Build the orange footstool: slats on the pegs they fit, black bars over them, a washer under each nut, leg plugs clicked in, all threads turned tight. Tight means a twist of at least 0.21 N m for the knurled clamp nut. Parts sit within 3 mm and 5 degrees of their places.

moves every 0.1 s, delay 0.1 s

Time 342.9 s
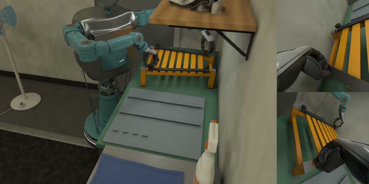C534 R516673582500600499581501558027t515526624i523568625m506568625e437626529 L613673630500600500426500567029t516475625i525432625m506431625e560628711

R500500500501453500500 L501500500500454500500t500501500m500499500
R500500500500448500500i500501500m501500500 L501500499500448500500t500499500i499500500m500501500
R501501500500445500500t500505500i500501500m501495500 L501500499500444500500t500494500i500504500m500505500
R501501501500444500500t500506500e541499533 L501500500500444500500m500505500
R500500501500472500500t500506500m500495500 L500500500500472500500t500495500i500504500m500505500
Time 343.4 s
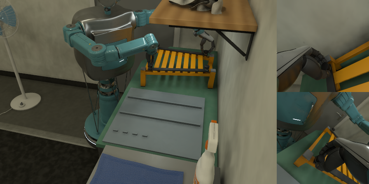C534 R516673582500600501500499600025t515527625i523569625m507565625e452633540 L613673630500600500402500479025t515474625i524434625m507435625e569627697

R500499500499517500500t500502499m500500499 L500500500501517500500t501500499i500505500m500505500
R499500500498547500500t500514496i500495499m499495498e465495472 L499500500501546500500m500499500
R499500500499555500500t502524491i499489497m499490495 L499500500500555500500t501490498i499502499m500503499
R499499500500553500500t504529489i499486496m499486494e478492484 L499500500500554500500t500479494i498508497m499508496e482505529
R499499501501548499500e476475486 L499500501499549500500t502470490i498513495m499514494
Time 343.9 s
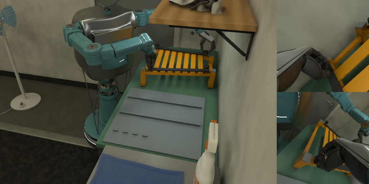C534 R516673581499600499562502578020t514530624i524566624m506564625e440630531 L613673630500600501411500545022t516472624i524434625m506436626e562628708

R500499501501545498500m500486495 L500500500499545501500t502470489i498516495m499515493
R499499502500543499500i498489497e494480498 L500499500499543501500
R500499502500542500500e503507501 L500499500500542500500
R500499501500543499500t506527490m499486494e511518505 L500499500500543500500t503472489
R500499501500547499500 L500499500500547500500
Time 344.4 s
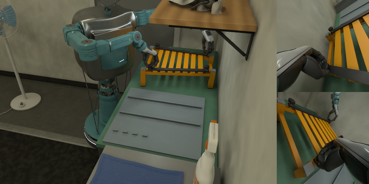C534 R516673582499600500600501509020t514530624i524566625m507564625e438625529 L613673630500600501471499596020t514471624i524435625m506436625e562628708

R501499501500550500500t504520494i499492498m499490496 L500499500500550500500t502480493i498511497m500510496
R501499501499553500500t500506498i500497499m500497499 L499499500500553500500t500494499i499503499m500503499
R501499501499545499500t499500500i500501500m501501500 L499499500499545500500t500501500i500499500m500499500
R501499501499506499500t499499500m501502500 L499499500500506500500t500501500i500499500m500499500
R500499500499466500500t500499500i500503500m500502500e478500483 L499500500501466499500t500501500i500498500m500498500
